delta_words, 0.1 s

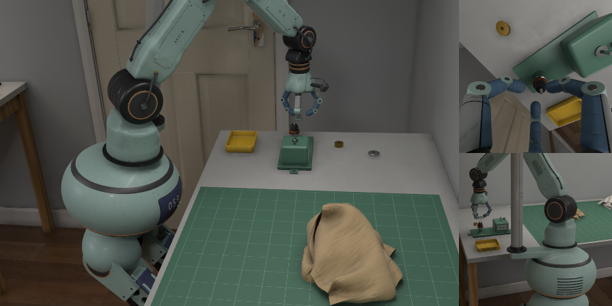R 184 670 1612, 1 100 0, -96 1 -28, 37, tips 0 -26 133, 23 13 133, -22 13 133. Base. Camera 1549, -2 44 90, 100 5 0

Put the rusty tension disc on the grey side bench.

R left 18 down 18 away 3 ccw 2 tipleft 1 open 1t500500499i500500500m500499499
